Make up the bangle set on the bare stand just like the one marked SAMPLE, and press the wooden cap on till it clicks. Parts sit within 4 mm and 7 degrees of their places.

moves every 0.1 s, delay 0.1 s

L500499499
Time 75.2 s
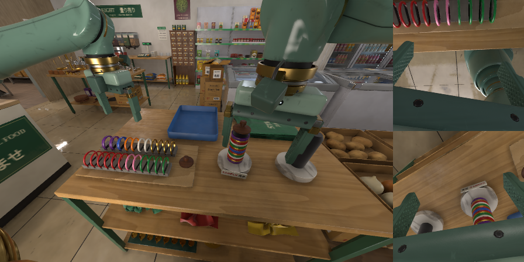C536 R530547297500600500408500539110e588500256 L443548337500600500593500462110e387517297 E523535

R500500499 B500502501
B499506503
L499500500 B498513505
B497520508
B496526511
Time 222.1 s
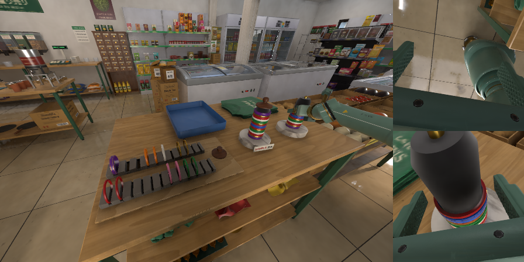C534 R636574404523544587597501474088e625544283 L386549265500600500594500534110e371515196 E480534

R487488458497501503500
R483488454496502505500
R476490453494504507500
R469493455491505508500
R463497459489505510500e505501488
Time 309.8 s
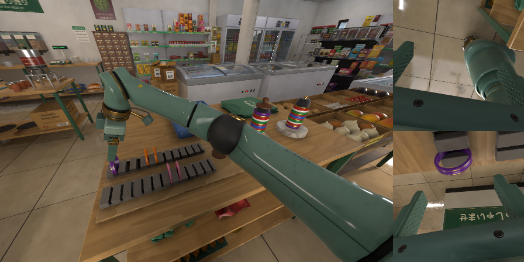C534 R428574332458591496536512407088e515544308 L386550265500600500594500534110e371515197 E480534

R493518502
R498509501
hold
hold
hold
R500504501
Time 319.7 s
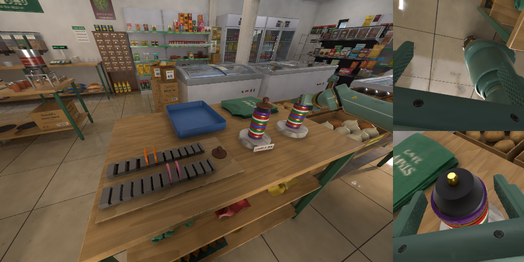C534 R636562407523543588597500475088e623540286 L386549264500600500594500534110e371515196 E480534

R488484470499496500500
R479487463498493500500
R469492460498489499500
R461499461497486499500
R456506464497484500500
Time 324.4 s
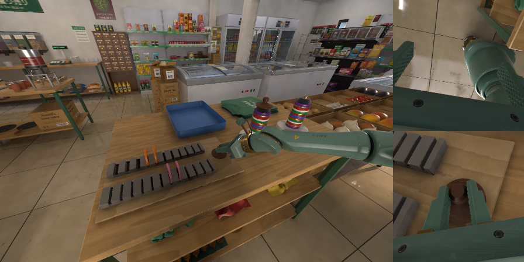C534 R524595358439560551564500577023e617545293 L386549264500600500594500534110e371515196 E480534

R500491500500500500490
R500480500500500500490
R501469499
R503460499500501500500
R507453498500503500500
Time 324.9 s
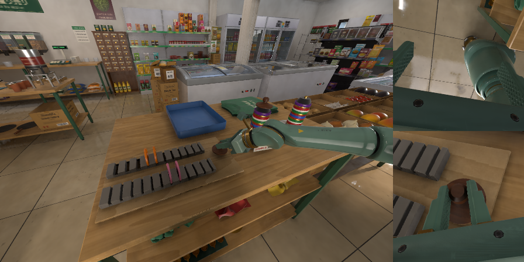C534 R525586358439560551564500577023e619542292 L386549264500600500594500534110e371515196 E480534

R514451497500505500500
R521452496500506500500
R527455496500508500500
R532457495500510500500
R536460497500512500500
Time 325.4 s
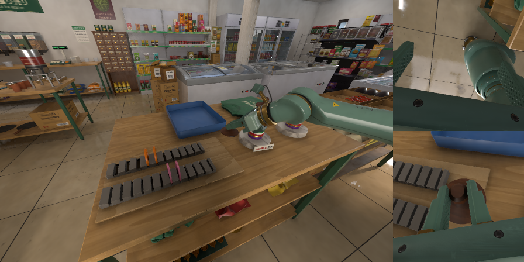C534 R537559356446560559574500567023e624539283 L386549264500600500594500534110e371515196 E480534

R540462499500513500500
R543465503500514500500
R545469507500514499500
R547473512500515499500
R548477516500515500500
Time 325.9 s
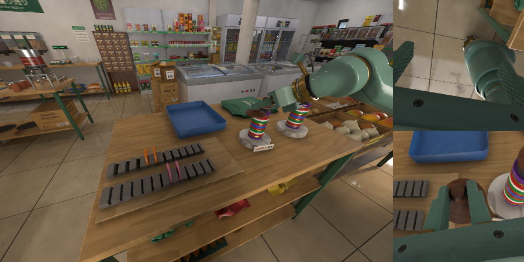C534 R557543357460560569587500550023e628539276 L386549264500600500594500534110e371515196 E480534

R549481520500515500500
R550486524500515499500
R549491527501515499500
R548496529501515500500
R548499531501515500500
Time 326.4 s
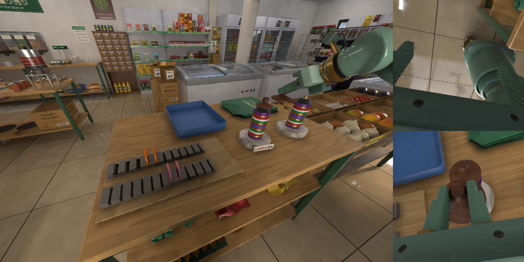C534 R583535368479560577597500526023e628539276 L386549264500600500594500534110e371515196 E480534

R547502533500514499500
R545506535500514499500e494494511
R543509535501513499500e493492511 Le501498500
R541510534501512499500
R541510535501512499500
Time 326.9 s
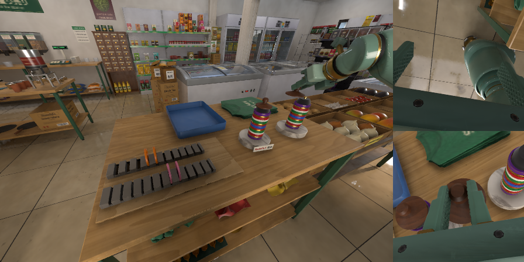C534 R608538388499561580600501500023e625536282 L386550265500600500594500534110e371514196 E480534

R538511533501512499500
R534509529501511499500
R527507522501508499500
R518505515501506499500
R511503509
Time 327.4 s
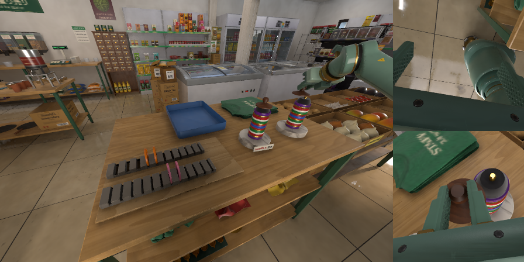C534 R623543401512560579599500485023e619533290 L386549265500600500594500534110e371514196 E480534

R505501504
hold
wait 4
R500500500
hold
R500500499
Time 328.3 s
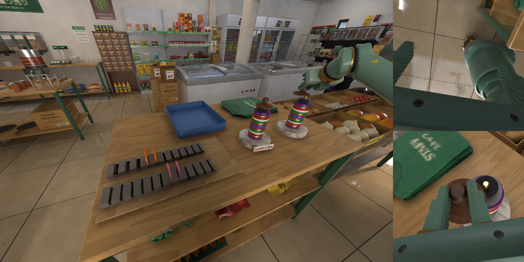C534 R625544403514560579599500483023e618533291 L386550265500600500594500534110e371514196 E480534

hold
hold
R505500502
R511501504
R517502507499501501500
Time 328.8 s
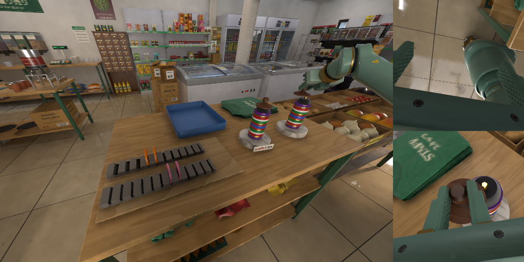C534 R627544404514560579599500483023e617533292 L386550265500600500594500534110e371514196 E480534

R521502508
R520503508
R517505507
R510506504
R504507501
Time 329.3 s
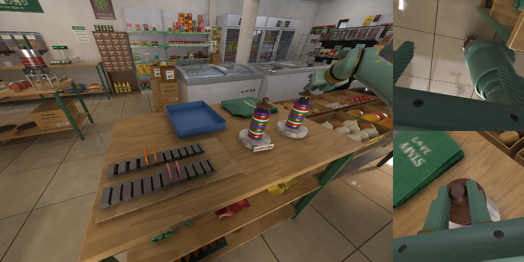C534 R636547408513561578598500483023e613532297 L386549265500600500594500534110e371514196 E480534

R501507499
R500508499
R500507500
R500505501
R500505500
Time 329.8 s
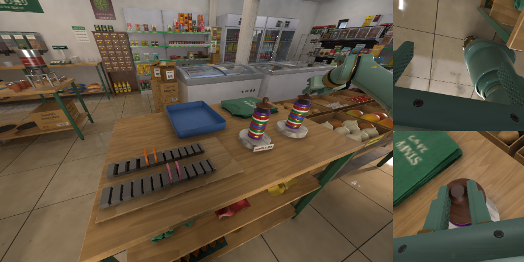C534 R636550408514560579598500482023e613534297 L386550265500600500594500534110e371514197 E480534

R501507501
hold
R501507501498500500500
hold
hold
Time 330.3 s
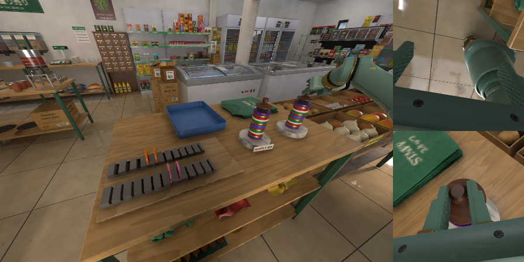C534 R637550408514560579598500483023e614535297 L386550265500600500594500534110e372515197 E480534

R501504500
R501502500
R500500499
R500498499
hold
hold
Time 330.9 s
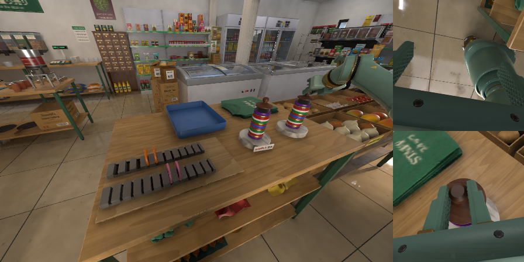C534 R636550408514561578598500482023e613534297 L386549265500600500594500534110e371514196 E480534

R500497499500500500523
hold
hold
R500500499
R500499498
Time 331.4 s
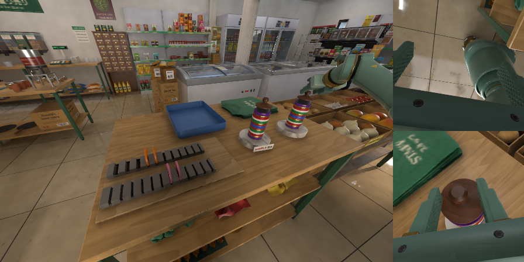C534 R636550408514561578598500482046e613534297 L386549265500600500594500534110e371514196 E480534

R500496495
R499491491
R495484485500500500503
R491478483500500500516
R479475494e501489497 Le500500499
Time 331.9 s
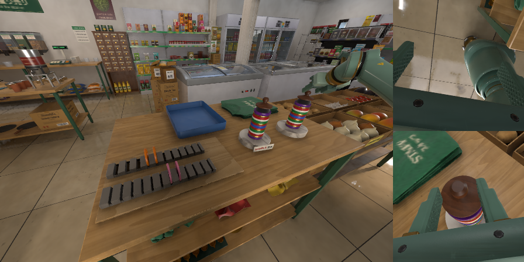C534 R635545403514561578598500482061e618533292 L386549265500600500594500534110e371514196 E480534

R467476507500499500511
R464478513
R470483512500500500504
R478487510
R486491506
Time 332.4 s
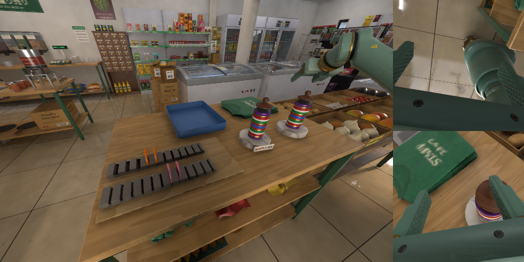C534 R620534407513561578599500483077e611527297 L386550265500600500594500534110e371514196 E480534

R493495503
R498498500
hold
hold
hold
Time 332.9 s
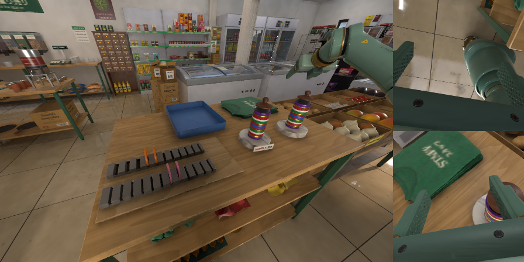C534 R617532408513561578599500483077e610526298 L386549265500600500594500534110e371514196 E480534

hold
hold
hold
hold
hold
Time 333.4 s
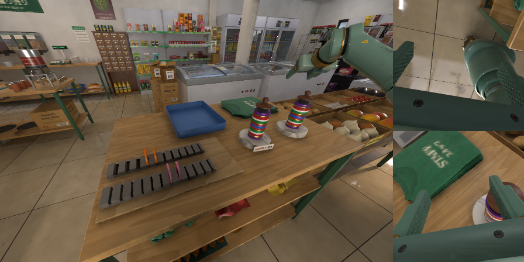C534 R617532408513561578599500483077e610526298 L386549265500600500594500534110e371514196 E480534

hold
hold
hold
hold
hold
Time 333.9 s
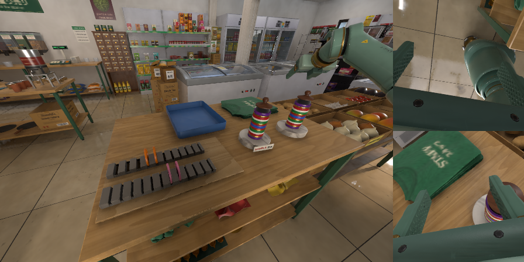C534 R617532408513561578599500483077e610526298 L386549265500600500594500534110e371514196 E480534

done
